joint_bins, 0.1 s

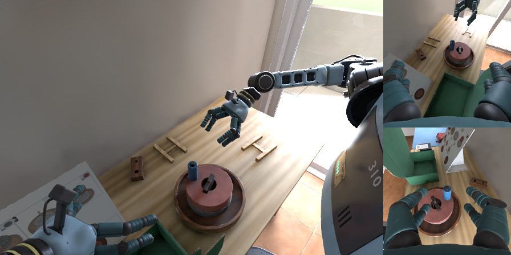R joints -30 70 15 131 99 -41 49, 413 -191 274, 42 71 -56, 86 -51 0, 70, tips 19 -43 131, 19 43 131, -19 42 131, -19 -42 131. L joints 70 68 -64 101 128 -69 29, 478 177 373, 5 -79 -61, -100 -6 0, 112, tips 19 81 122, 19 -81 122, -19 -81 122, -19 81 122. Torso joints 772. Base. Camera 264 261 737, 34 -65 -68, -90 -43 -3

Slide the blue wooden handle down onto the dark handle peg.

145 131 107 122 132 131 120 139 128 128 128 128 128 128 128 128 128 128 128 128 128 128 128 128 128 128 128 255 128 128 128 128 128 128 128 128 128 128 128 128 128 128 128 128
